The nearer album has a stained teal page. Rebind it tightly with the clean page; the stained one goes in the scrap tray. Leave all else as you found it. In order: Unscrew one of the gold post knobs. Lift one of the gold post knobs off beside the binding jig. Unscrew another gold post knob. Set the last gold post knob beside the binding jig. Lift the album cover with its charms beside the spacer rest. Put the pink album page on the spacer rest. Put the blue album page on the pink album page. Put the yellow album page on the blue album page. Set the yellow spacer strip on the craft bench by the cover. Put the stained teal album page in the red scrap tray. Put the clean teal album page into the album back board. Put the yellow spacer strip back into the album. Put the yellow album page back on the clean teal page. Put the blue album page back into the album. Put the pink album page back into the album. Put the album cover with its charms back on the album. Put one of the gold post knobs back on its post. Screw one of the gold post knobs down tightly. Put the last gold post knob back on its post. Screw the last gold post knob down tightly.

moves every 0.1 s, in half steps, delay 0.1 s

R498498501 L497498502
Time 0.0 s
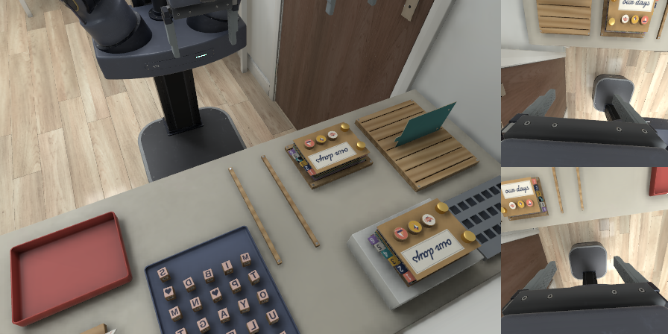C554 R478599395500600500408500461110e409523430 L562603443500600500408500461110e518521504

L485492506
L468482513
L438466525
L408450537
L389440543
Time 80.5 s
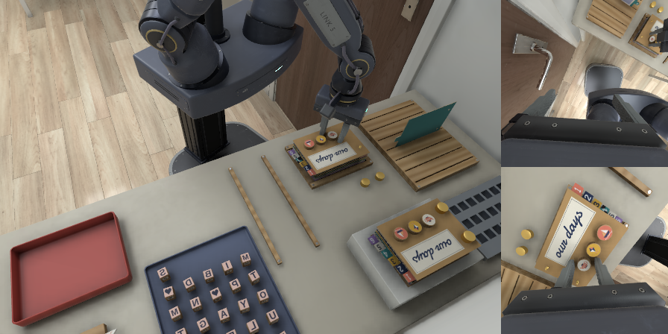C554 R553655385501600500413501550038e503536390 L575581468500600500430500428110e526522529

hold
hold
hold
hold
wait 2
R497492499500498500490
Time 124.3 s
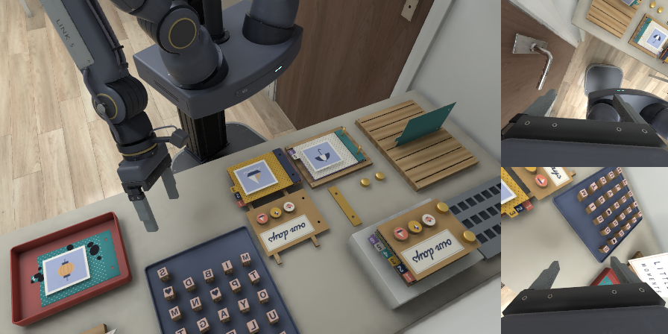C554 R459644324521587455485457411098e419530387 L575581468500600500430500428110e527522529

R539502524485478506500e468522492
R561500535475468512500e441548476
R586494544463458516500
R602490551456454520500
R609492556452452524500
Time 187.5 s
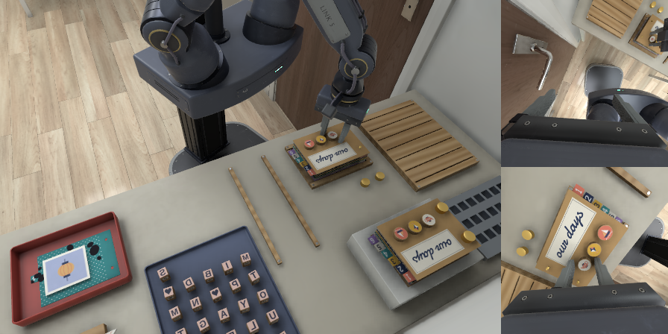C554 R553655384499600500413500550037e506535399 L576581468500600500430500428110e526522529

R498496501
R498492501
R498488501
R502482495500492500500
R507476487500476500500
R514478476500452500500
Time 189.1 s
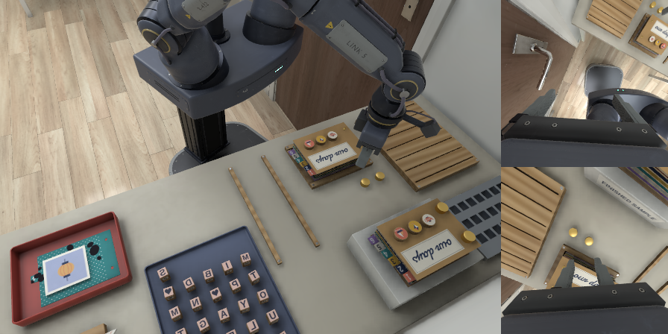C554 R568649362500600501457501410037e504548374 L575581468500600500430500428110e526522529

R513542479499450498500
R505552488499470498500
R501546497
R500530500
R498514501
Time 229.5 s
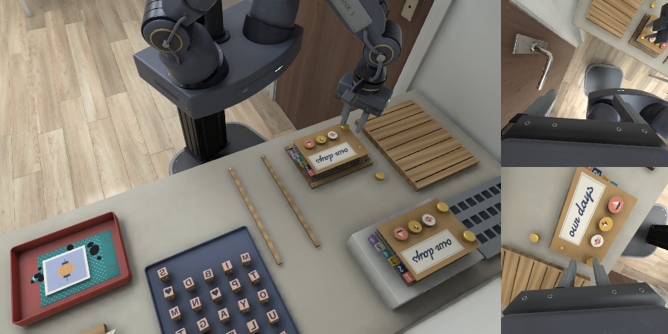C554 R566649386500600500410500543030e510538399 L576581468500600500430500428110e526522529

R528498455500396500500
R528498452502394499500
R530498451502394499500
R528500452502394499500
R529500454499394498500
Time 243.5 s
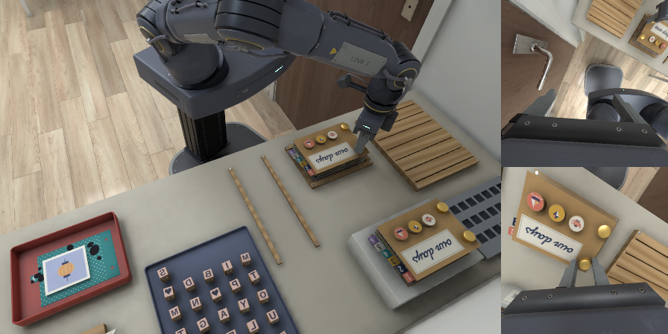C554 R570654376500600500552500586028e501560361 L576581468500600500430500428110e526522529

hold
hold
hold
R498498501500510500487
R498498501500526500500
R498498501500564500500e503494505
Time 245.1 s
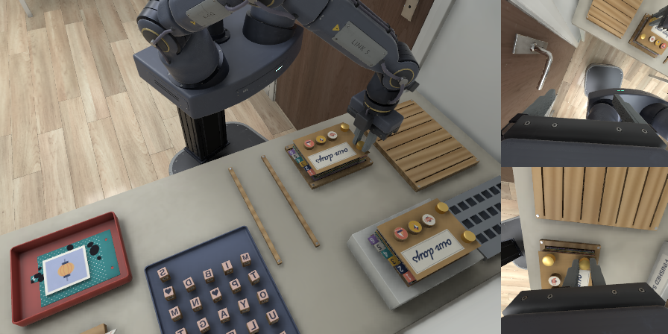C554 R570654376500600500538500408019e506549375 L576581468500600500430500428110e526522529

R498500501498626501500
R498500501500624500500
R498500501499624498500e511488533
R498500501499628498500
R498500501500628500500
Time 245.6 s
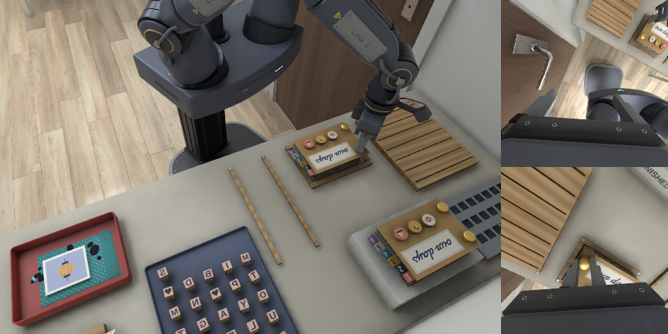C554 R570654376500600500443500418020e509546382 L576581468500600500430500428110e526522529

R498500501500626500500
R498500501500628500500
R498500501499628498500
R498500501499624498500
R498500501500628500500
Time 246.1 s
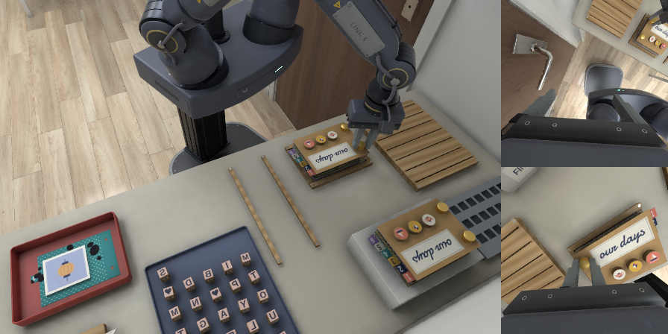C554 R570654376500600500401500515020e513543393 L576581468500600500430500428110e526522529

R498500501500628500500
R498500501500628500500
R498500501499620498500
R498500501497576499500
R497500499500532500500
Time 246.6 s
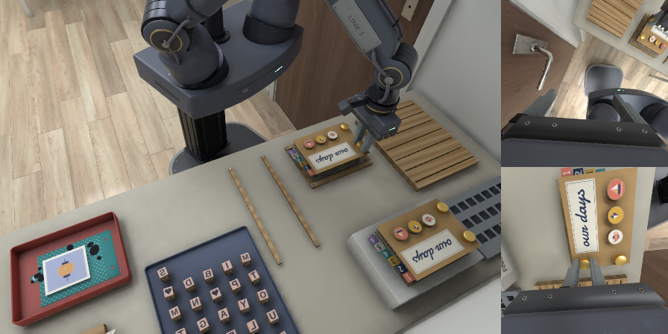C554 R570654376500600500467500594020e517544404 L576581468500600500430500428110e526522529

hold
R497500499500500500500
R497500499500498500510
R497500499500496500508
R497500499500490500500
R497500499500480500500
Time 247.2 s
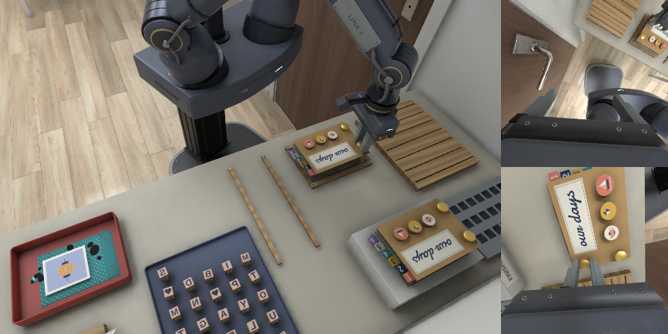C554 R570654376500600500472500596019e518544406 L576581468500600500430500428110e526522529

R497500499500466500500
R498498501500432500500
R498498501500398500500
R497498499500378500500
R498498501500376500500e481500449
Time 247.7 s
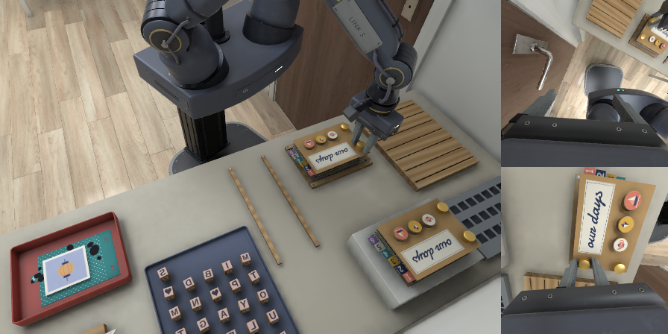C554 R570654376500600500431500572027e516543401 L576581468500600500430500428110e526522529

R498498501500376500500
R497498499500374500500
R497500499501376502500
R498498501501376502500
R498498501502374499500
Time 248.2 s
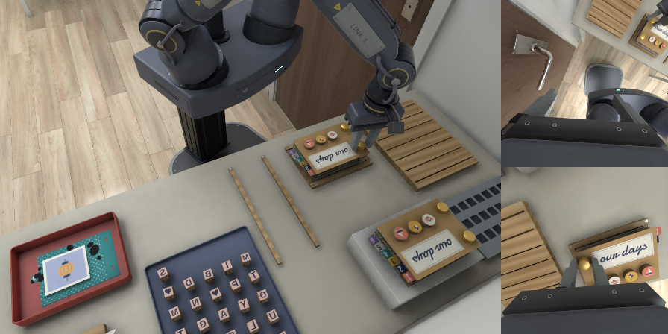C554 R570654376499600499408499460027e511545387 L576581468500600500430500428110e526522529

R498498501502374499500
R497500499500378500500
R498500501500376500500
R498500501500374500500
R497498499500376500500
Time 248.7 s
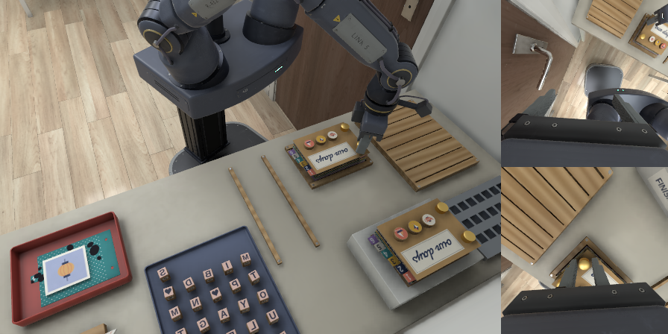C554 R570654376500600500484500401027e508547379 L576581468500600500430500428110e526522529

R497498499500374500500
R498498501500376500500
R498500501500376500500
R498500501500374500500
R498500501500376500500
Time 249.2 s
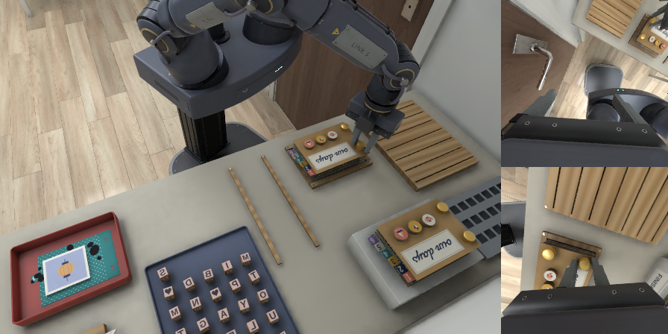C554 R570654376500600500581500441027e504552370 L576581468500600500430500428110e526522529

R498498501500374500500
R498498501500374500500
R498498501500376500500e491530471
R498500501500378500500
R497500499500382500500
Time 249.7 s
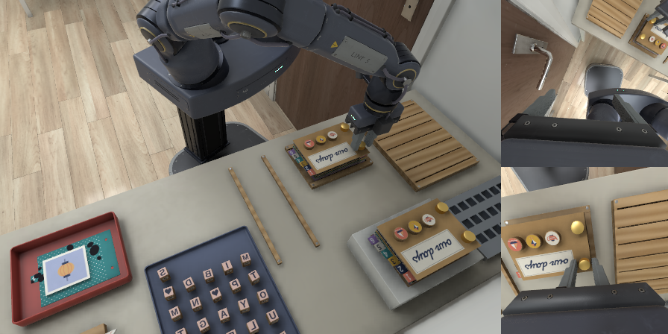C554 R570654376500600500584500555027e501560362 L576581468500600500430500428110e526522529

R498498501500424500500
R498498501500468500500
hold
R498498501500500500500
hold
R498500501500502500487
R498500501500510500500
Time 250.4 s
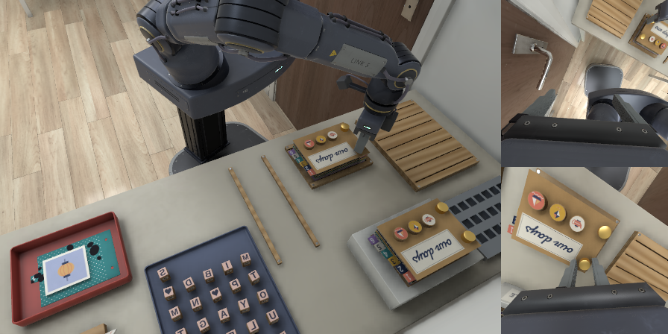C554 R570654376500600500551500586027e501561360 L576581468500600500430500428110e526522529

R498498501500526500500
R497498499499564498500
R497498499499600498500
R497500499500622500500
R498500501500628500500
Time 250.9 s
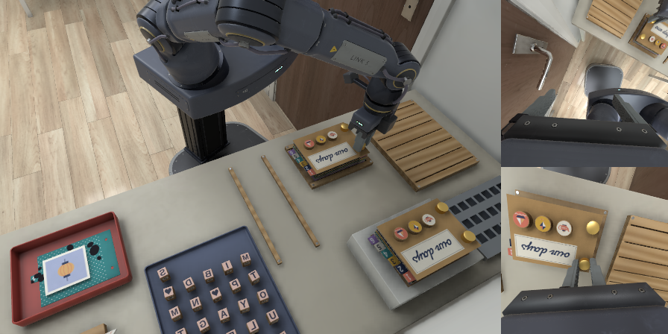C554 R570654376500600500581500558020e501559362 L576581468500600500430500428110e526522529

R498500501500628500493e510480522
R498500501500626500500
R498500501500628500500
R497500499498628501500
R497500499498628501500
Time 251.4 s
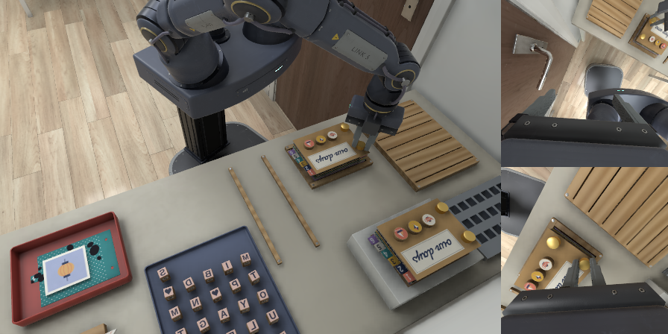C554 R570654376500600500588500452020e504553369 L576581468500600500430500428110e526522529

R497500499498626501500
R497500499499626498500
R497500499499628498500
R497500499498626501500
R498500501498626501500
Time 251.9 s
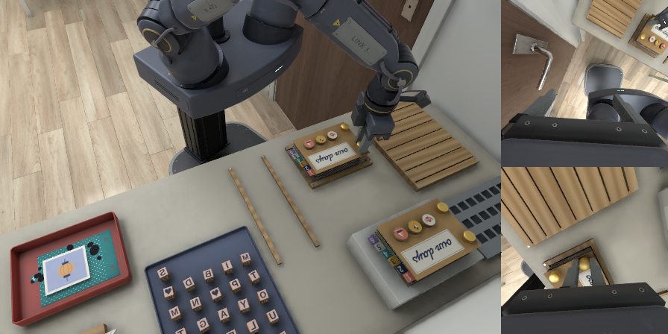C554 R570654376500600500495500400020e507547378 L576581468500600500430500428110e526522529

R498500501500626500500
R498500501500628500500e512492534
R498500501498626501500
R498500501498624501500
R498500501500624500500
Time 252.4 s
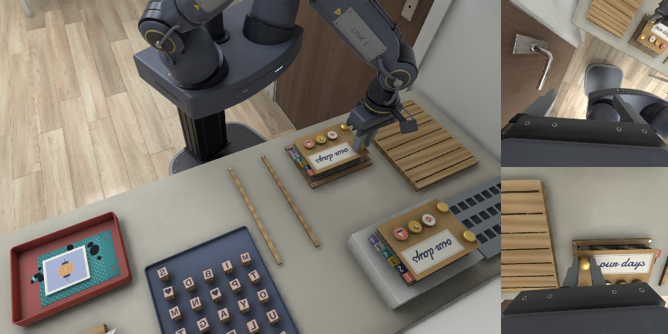C554 R570654376499600500404499472020e512544390 L576581468500600500430500428110e526522529

R498500501500626500500
R498500501498626501500
R498500501498626501500
R498500501498626501500
R498500501499618498500
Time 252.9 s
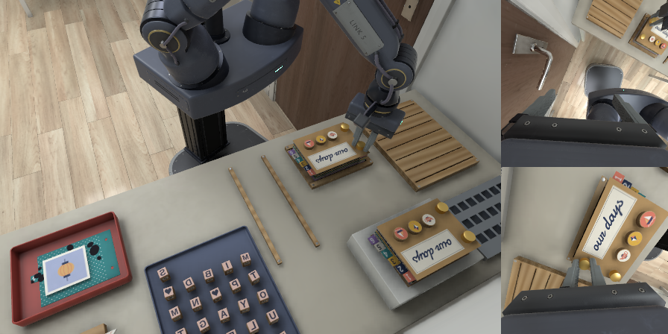C554 R570654376499600500425499566020e516544399 L576581468500600500430500428110e526522529

R498500501499576498500
R497500499500530500500
hold
hold
R497500499500494500510
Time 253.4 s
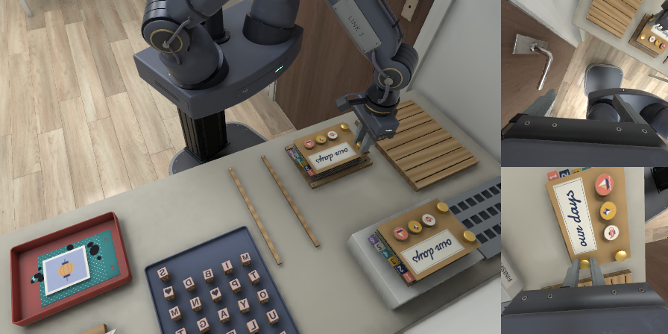C554 R570654376500600501473499596020e518544405 L576581468500600500430500428110e526522529

R497500499500490500508
R497500499500480500500
R497500499500466500500
R497500499500430500500
R498498501500396500500
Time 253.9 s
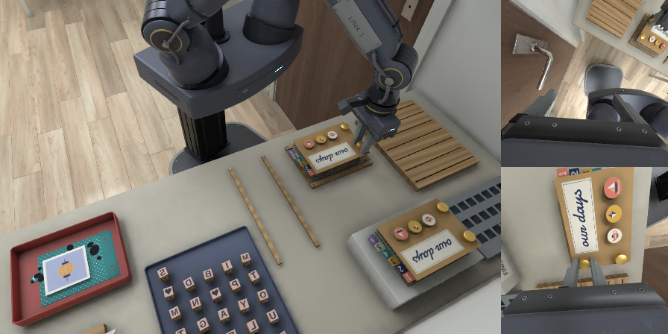C554 R570654376499600501455499589028e517544402 L576581468500600500430500428110e526522529

R498496501499378498500e482496451
R498498501500376500500
R497498499502376499500
R497500499502374499500
R497498499500374500500
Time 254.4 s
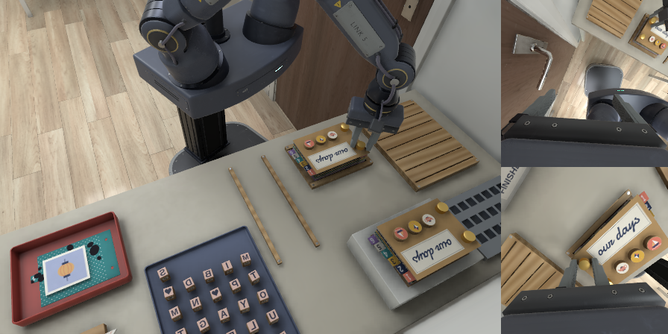C554 R570654376499600500401499515028e513544393 L576581468500600500430500428110e526522529

R498498501500376500500
R498498501500376500500
R497498499500376500500
R498498501500376500500
R498498501500374500500
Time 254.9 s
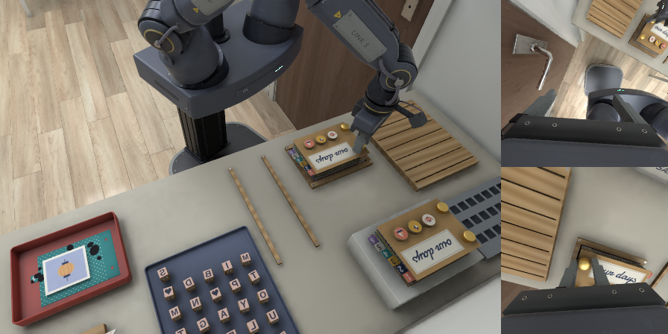C554 R570654376500600500443500418028e509546383 L576581468500600500430500428110e526522529

R498500501500376500500
R498500501501376502500
R497500499500374500500
R497498499500376500500
R498498501500376500500
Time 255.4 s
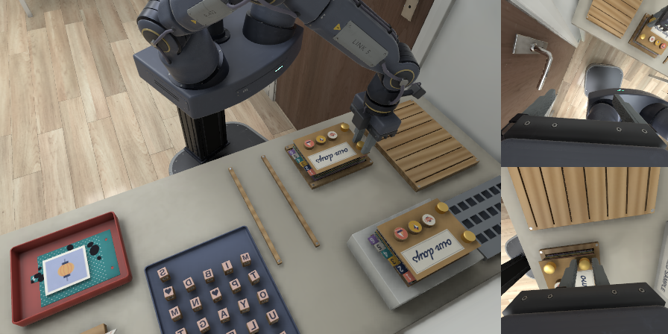C554 R570654376500600500548500412028e506550373 L576581468500600500430500428110e526522529

R498498501500374500500
R498500501500376500500
R498500501500376500500e489530467
R498498501500374500500
R497498499500376500500
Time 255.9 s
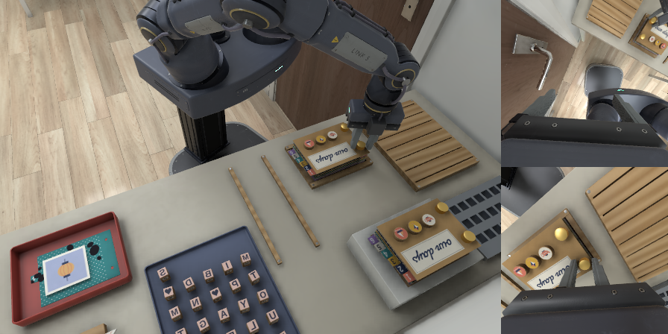C554 R570654376500600500600500504028e503556366 L576581468500600500430500428110e526522529

R498498501500374500500
R498500501500384500500
R498498501500424500500
hold
R498498501500494500500
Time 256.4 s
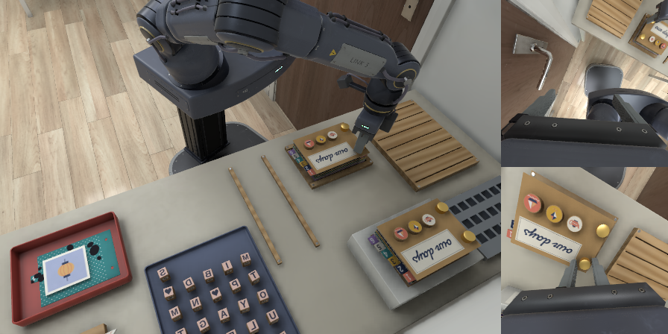C554 R570654376500600500553500585028e501561360 L576581468500600500430500428110e526522529

hold
hold
R498498501500512500487
R498498501500528500500
R498498501500564500500
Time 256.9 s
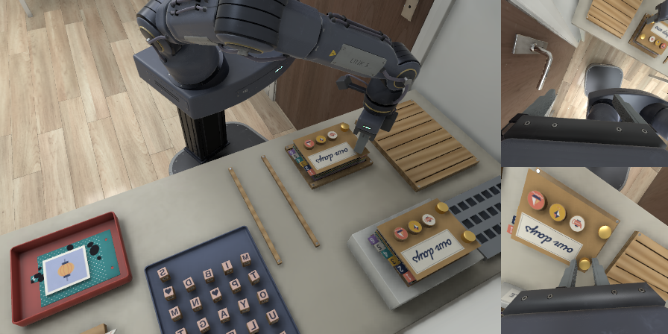C554 R570654376500600500553500585028e501561360 L576581468500600500430500428110e526522529

R498500501500600500500
R498500501500622500500e508480518
R498500501500628500500
R498500501499626498492
R497500499499628498500
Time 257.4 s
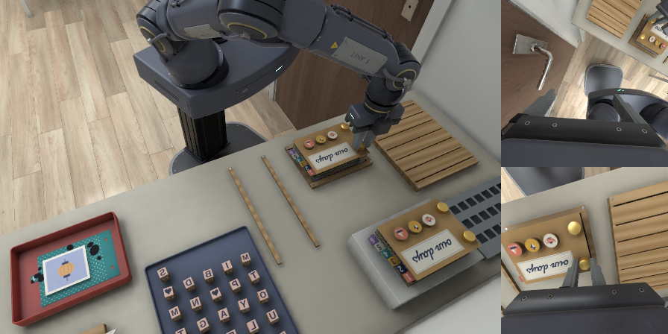C554 R570654376500600500600500505020e503555366 L575581468500600500430500428110e526522529

R497500499500626500500
R497500499500628500500
R497500499500626500500
R497500499500628500500
R497500499500626500500
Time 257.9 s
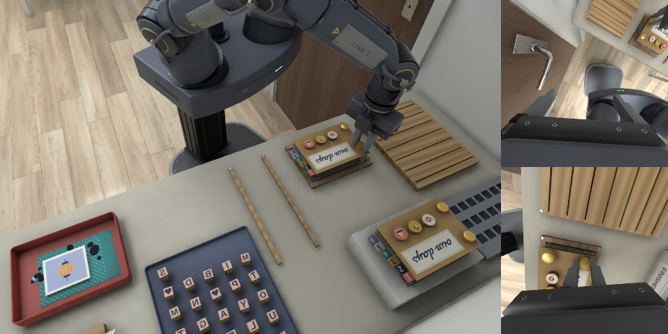C554 R570654376500600500558500419020e505550372 L576581468500600500430500428110e526522529

R498500501500628500500e513486532
R498500501498628501500
R498500501500628500500
R497500499500626500500
R497500499500628500500
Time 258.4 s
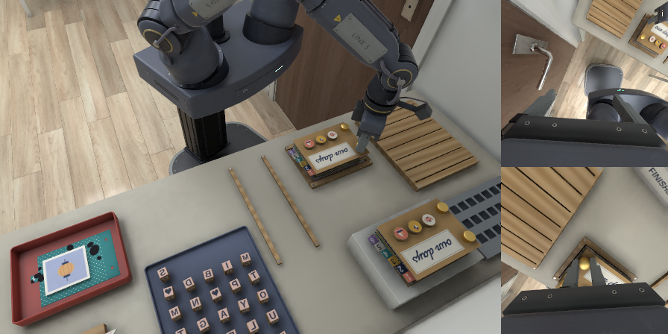C554 R570654376500600500453500412020e509546381 L576581468500600500430500428110e526522529

R497500499500626500500
R498500501498628501500
R498500501498626501500
R498500501499626498500
R498500501499626498500
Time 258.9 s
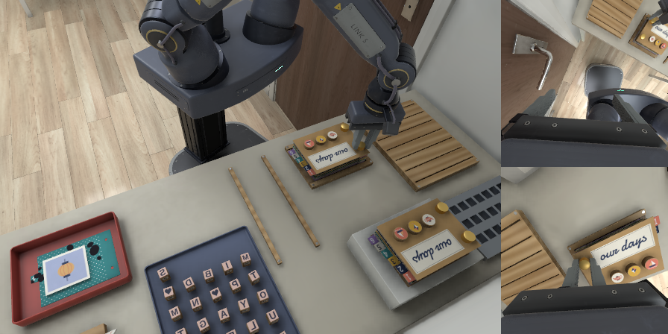C554 R570654376500600500400500506020e513544392 L576581468500600500430500428110e526522529

R498500501500626500500
R498500501500626500500e515504540
R498500501500618500500
R498500501500578500500
hold
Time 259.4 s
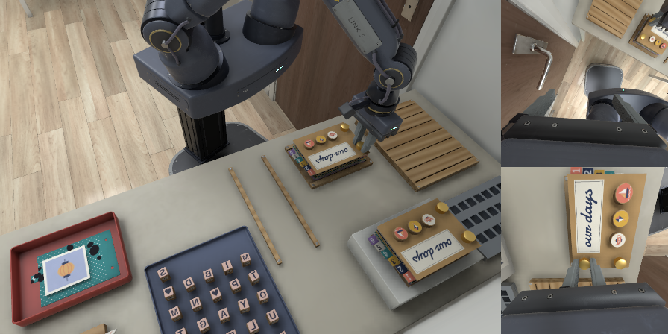C554 R570654376500600500459500591020e517544403 L576581468500600500430500428110e526522529

hold
hold
R497500499500496500510
R497500499500490500508
R497500499500480500500
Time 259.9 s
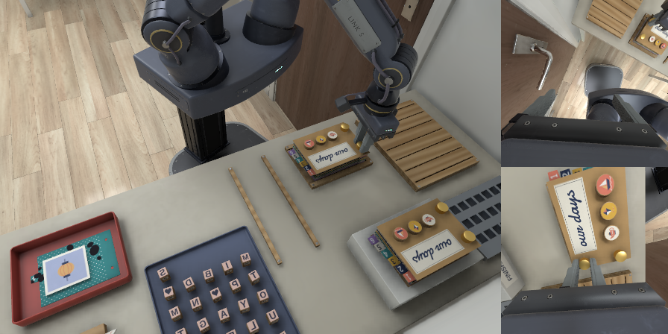C554 R570654376500600500471500596020e517544404 L576581468500600500430500428110e526522529

R498500501500466500500
R498500501500432500500
R497498499500398500500
R497498499500382500500
R497498499500378500500
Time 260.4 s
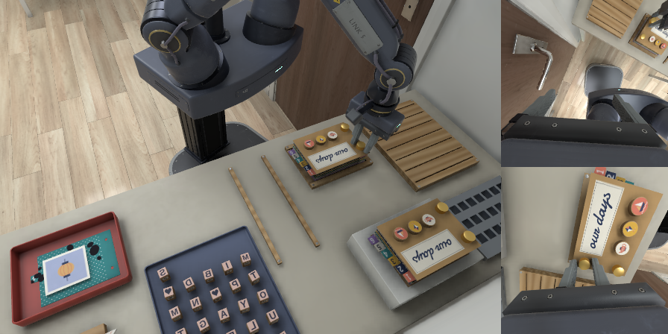C554 R570654376500600500423500564028e516544400 L576581468500600500430500428110e526522529

R497498499500378500500
R497498499500376500500
R498500501500378500500
R498498501500376500500
R498498501500376500500
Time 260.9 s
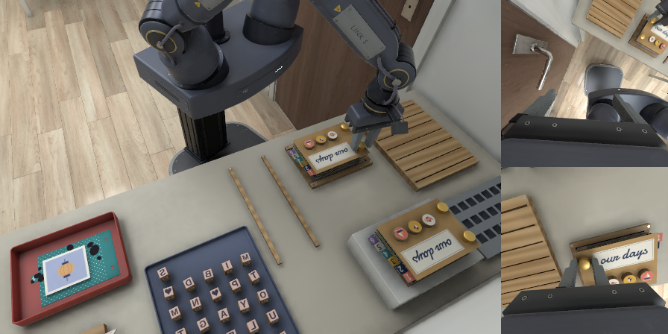C554 R570654376500600500407500462028e512544389 L576581468500600500430500428110e526522529

R497498499500378500500
R497500499501378502500
R498500501501376502500
R498500501500378500500e485520456
R498498501500376500500
